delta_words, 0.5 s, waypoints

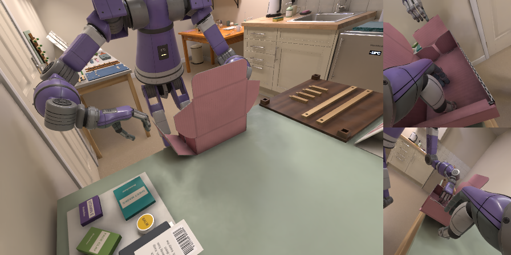R -229 344 528, 34 93 18, 81 -38 44, 42, tips 14 18 125, 21 75 125, 4 75 126, -13 76 121. L 58 464 680, 0 100 0, 79 0 61, 47, tips 15 -15 124, 21 -76 125, 4 -77 125, -13 -78 121. Base. Camera 1261, -8 56 83, 99 14 0

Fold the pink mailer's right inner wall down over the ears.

R right 13 down 60 away 10 tipaway 4 ccw 1 tipright 7 close 1t500501500r500500501 L down 6 away 2 tipaway 0 open 1t500499500i501497500m500500500 B500500500
